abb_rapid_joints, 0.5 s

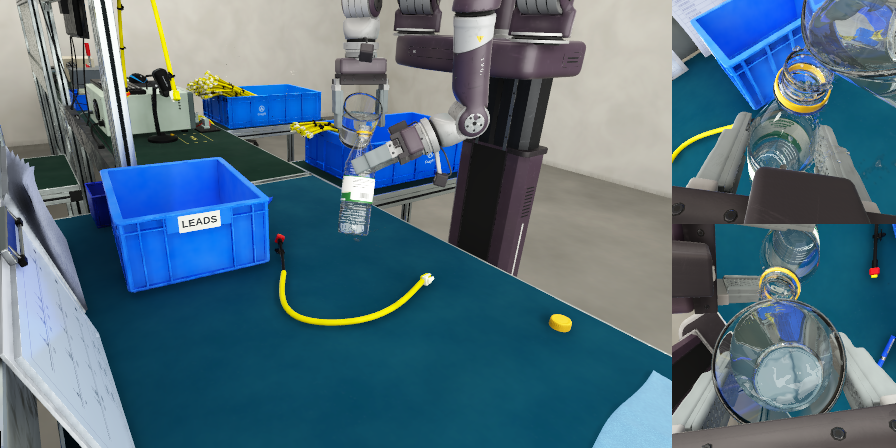R joints -33 57 -8 99 6 29 138, 446 71 247, 2 7 -100, 94 -34 -1, 81. L joints 13 54 46 90 -42 -70 -33, 490 141 172, 75 -48 -46, -65 -65 -38, 58. Torso joints 873. Camera 1021 817 425, -53 -75 -40, -83 56 3
T_ROB_R: MoveAbsJ [-32.6,57.1,-8.1,98.5,5.9,29.5,137.6], vmax, fine, tool0;
T_ROB_R: g_MoveTo 81.0;
T_ROB_L: MoveAbsJ [12.6,54.2,45.6,90.1,-42.3,-70.2,-33.1], vmax, fine, tool0;
T_ROB_L: g_MoveTo 57.6;
Set_torso [872.8];

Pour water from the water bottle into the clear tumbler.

T_ROB_R: MoveAbsJ [-32.7,57.1,-8.3,98.1,5.3,30.6,138.2], vmax, fine, tool0;
T_ROB_R: g_MoveTo 70.9;
T_ROB_L: MoveAbsJ [12.6,54.2,45.6,90.2,-42.2,-70.3,-33.3], vmax, fine, tool0;
T_ROB_L: g_MoveTo 44.6;
